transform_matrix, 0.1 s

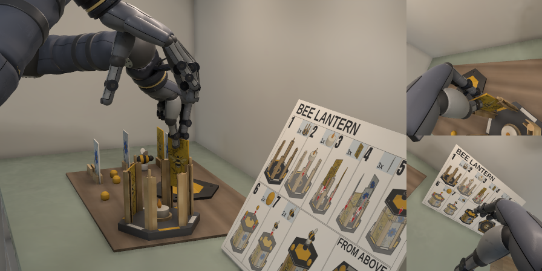R 554 -280 314, 0 0 -100, 100 0 0, 96, tips 15 -12 123, 21 106 124, 4 106 125, -13 107 122, -28 104 102. L 669 45 166, 2 3 -100, -73 -69 -4, 0, tips 14 -39 125, 23 -51 126, 6 -54 125, -10 -43 56, -22 -42 51. Camera 386 -1223 470, 25 94 -22, 97 -26 -1
right matrix: 0.000 1.000 -0.001 0.554 1.000 0.000 0.000 -0.280 0.000 -0.001 -1.000 0.314; gripper: 0.096; thumb: 0.015 -0.012 0.123; index: 0.021 0.106 0.124; middle: 0.004 0.106 0.125; ring: -0.013 0.107 0.122; little: -0.028 0.104 0.102
left matrix: 0.688 -0.725 0.025 0.669 -0.725 -0.687 0.032 0.045 -0.006 -0.040 -0.999 0.166; gripper: 0.000; thumb: 0.014 -0.039 0.125; index: 0.023 -0.051 0.126; middle: 0.006 -0.054 0.125; ring: -0.010 -0.043 0.056; little: -0.022 -0.042 0.051

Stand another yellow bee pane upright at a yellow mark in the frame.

right matrix: 0.000 1.000 -0.001 0.554 1.000 0.000 0.000 -0.279 0.000 -0.001 -1.000 0.314
left matrix: 0.689 -0.725 0.026 0.669 -0.725 -0.688 0.032 0.046 -0.005 -0.041 -0.999 0.137; thumb: 0.016 -0.052 0.120; index: 0.023 -0.047 0.124; middle: 0.006 -0.049 0.123; little: -0.021 -0.041 0.051
